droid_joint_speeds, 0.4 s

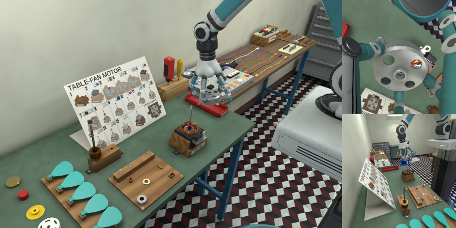R joints -3 28 113 -3 50 -66, 503 11 223, -18 -5 -98, 32 94 -10, 80, tips 0 -47 146, 89 -29 145, 29 40 147, -28 39 146, -91 -29 145. Torso joints 798. Base. Camera 4 819 761, 54 -62 -57, -74 -68 4

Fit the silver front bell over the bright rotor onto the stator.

[-0.24, 0.03, -0.23, 0.13, 0.30, 0.86, 0.58, 0.000, 0.000, 0.000, 0.000, 0.000, 0.000, 0.000, 0.000, 0.000, 0.000, 0.000, 0.000, 0.000, 0.000, 0.000, 0.000, 0.000, 0.000, 0.000]
